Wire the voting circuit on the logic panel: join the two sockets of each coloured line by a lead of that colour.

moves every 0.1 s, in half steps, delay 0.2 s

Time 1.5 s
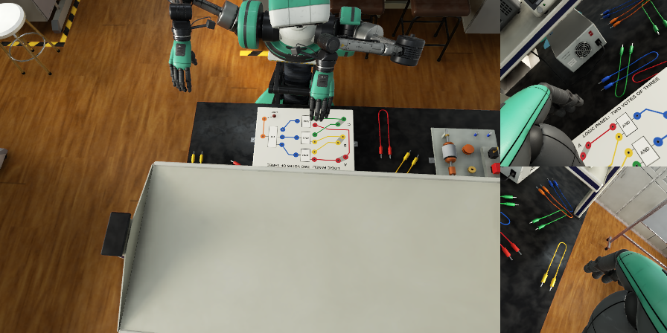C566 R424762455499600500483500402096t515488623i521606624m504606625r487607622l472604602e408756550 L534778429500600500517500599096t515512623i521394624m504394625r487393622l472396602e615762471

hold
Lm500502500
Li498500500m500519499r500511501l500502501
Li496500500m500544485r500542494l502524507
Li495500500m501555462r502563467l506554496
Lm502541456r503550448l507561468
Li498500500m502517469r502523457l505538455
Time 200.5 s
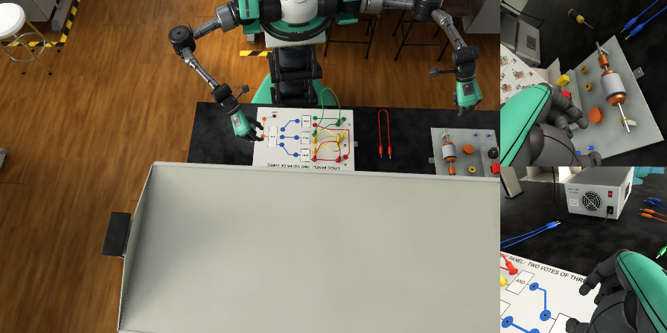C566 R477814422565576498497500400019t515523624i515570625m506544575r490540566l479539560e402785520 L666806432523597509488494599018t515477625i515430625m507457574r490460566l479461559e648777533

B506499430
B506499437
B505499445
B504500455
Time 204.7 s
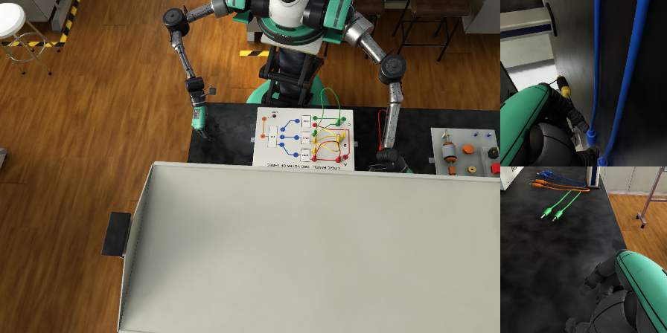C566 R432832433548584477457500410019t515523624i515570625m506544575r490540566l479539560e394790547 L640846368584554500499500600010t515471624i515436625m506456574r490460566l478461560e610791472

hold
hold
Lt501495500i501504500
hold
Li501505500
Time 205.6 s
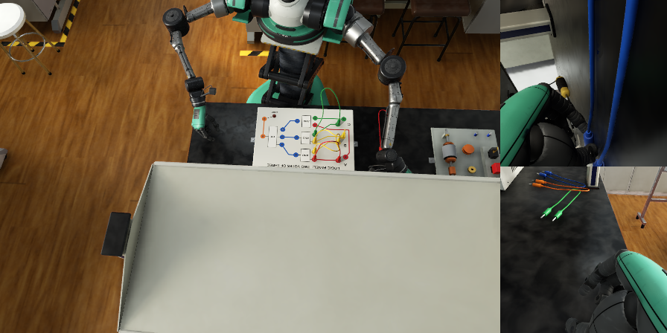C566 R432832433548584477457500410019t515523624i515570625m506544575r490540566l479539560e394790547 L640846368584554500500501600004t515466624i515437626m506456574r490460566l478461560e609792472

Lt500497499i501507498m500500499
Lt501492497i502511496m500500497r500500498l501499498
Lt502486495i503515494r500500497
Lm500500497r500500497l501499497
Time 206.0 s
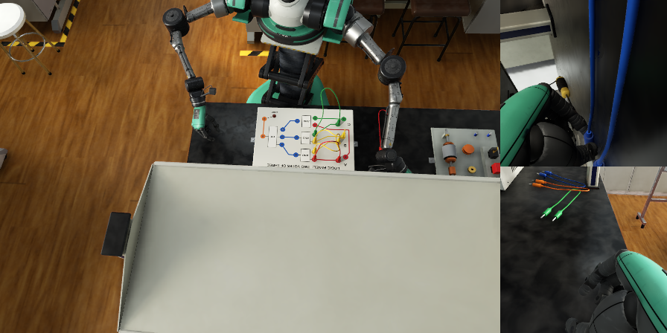C566 R432832433548584477457500410019t515523624i515570625m506544575r490540566l479539560e394790547 L640846368584554500500501600002t515465625i515440627m506456574r490460566l478461560e609792472

Lm500500497r500500497
Lm500500497r500500497l500500498
L502500501m500500497r500500497l500500498
hold
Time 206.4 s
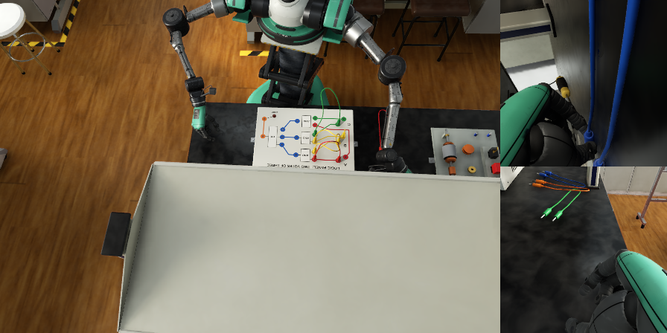C566 R432832433548584477457500410019t515523624i515570625m506544575r490540566l479539560e394790547 L640846368584554500500501600000t515463624i516441626m506456571r490460563l479460557e609792472

Lm500500497r500499497l500499498
hold
Lm500500497r500499497l500499498
L500500500
Lm500500497r500499498l500499498
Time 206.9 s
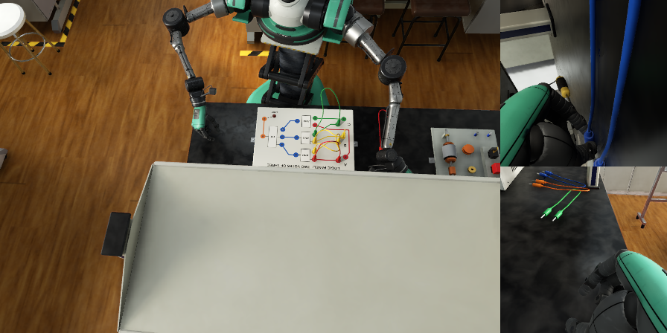C566 R432832433548584477457500410019t515523624i515570625m506544575r490540566l479539560e394790547 L640846368584554500500501600000t515464624i516441626m506456566r490459558l478459553e610792472

hold
L500488500t502484495i502517494r499499499
L500470500t502486495i502516494r499499499
L495456493494500508500t501491497i501511496m500499499
L486456482485500519500t501493498i501509497m500499500r500499500
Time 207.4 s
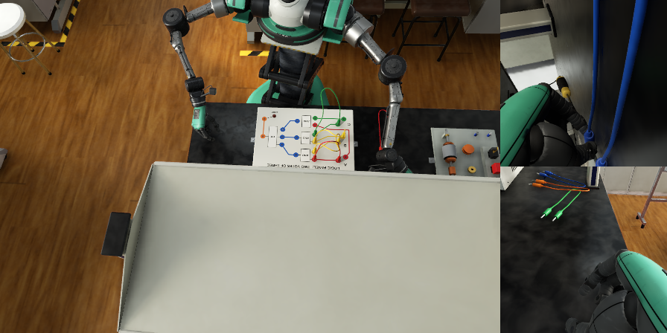C566 R432832433548584477457500410019t515523624i515570625m506544575r490540566l479539560e394790547 L640845368584554500500500600000t515463624i516441626m506455563r490458556l478458551e610791472

L479462471478498531500
L474464462472498539500
L471466459468498541500i501508498m500501501
L471466459468498541500
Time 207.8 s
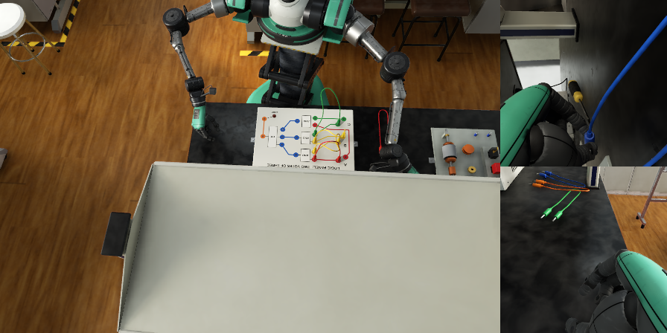C566 R432832433548584477457500410019t515523624i515570625m506544575r490540566l479539560e394790547 L636837363574567494498512599002t515465624i516441626m506455563r490457556l478458551e611789473

L471468459468500541500
L472468458468500541500e494492495
L467466461468498541500
L459462465469496542500
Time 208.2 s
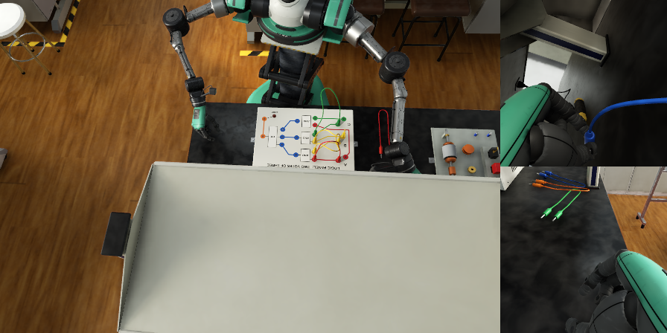C566 R432832433548584477457500410019t515523624i515570625m506544575r490540566l479539560e394790547 L629831354552582477490533594001t515464624i516441626m506456563r490457556l478458551e611788472

L441456474473496545500
L420444485478496547500
L400434500487494546500
L385428516496494540500
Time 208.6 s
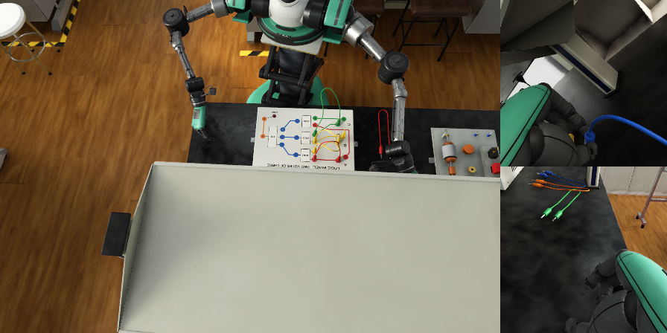C566 R432832433548584477457500410019t515523624i515570625m506544575r490540566l479539560e394790547 L618822347526588460475546585001t515464624i516441626m506456563r490457556l478458551e609787471

L378428529503494535500e498476499
L376430535507494533500t502489497i502510497
L376430537511494531500t502488496i502512496
L375432539512496530500t502486495i502514495m500499499
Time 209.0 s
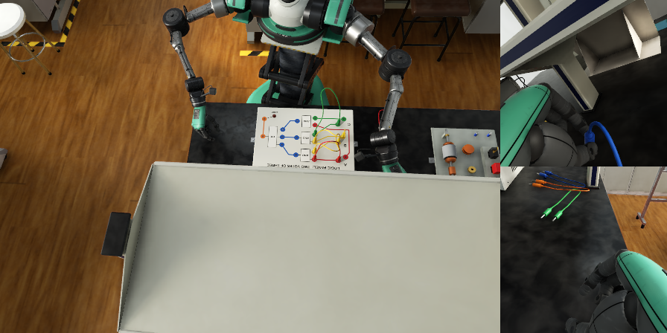C566 R432832433548584477457500410019t515523624i515570625m506544575r490540566l479539560e394790547 L593808350502591458458539582001t515464624i516441626m506456563r490457556l478458551e610784471

L375430539511496529500t502485494i502516494
L376430537509496527500t502483494i503517493e460474479
L376428535505500527500i503518493e459474481
L377430533498502522500t502485495i503515495e458476482
